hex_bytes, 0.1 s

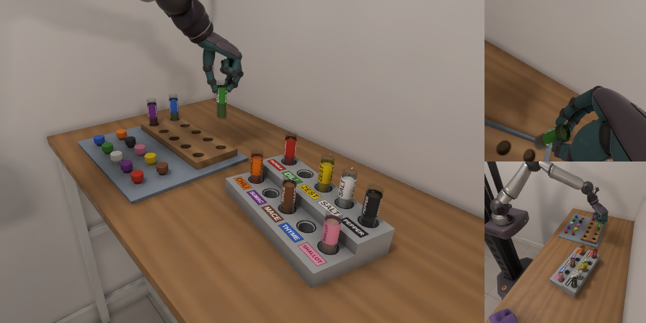R -45 249 833, 0 100 0, 87 0 50, 18, tips 15 30 124, 24 63 125, 6 62 125, -10 42 56, -22 41 51. Base. Camera 435, 1 48 88, 100 -2 0

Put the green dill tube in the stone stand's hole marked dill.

6DB84D7AC7FB7FA821F88800800800800800800800800800800800800800800800800800800
